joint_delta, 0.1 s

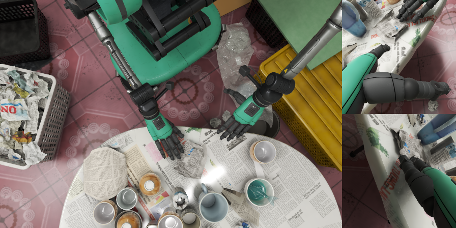R joints -10 3 4 113 -4 -31 -2, 423 -271 373, 13 -18 -98, 99 4 13, 31, tips 55 104 74, 26 145 95, 4 155 100, -18 145 98, -40 123 85. L joints 117 14 -139 87 -56 11 157, 510 -20 446, -17 3 -98, -35 93 9, 96, tips 83 -8 103, 26 -141 100, 5 -151 105, -17 -143 100, -37 -117 92. Torso joints 37. Camera 495 -291 1375, -12 9 -99, 58 81 0

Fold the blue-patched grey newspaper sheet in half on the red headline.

R505506496489494496509498t500500500i501497503m500498502r500500500l500500500 L498500501498500501499500i500499499m500501500r500501500l500500500
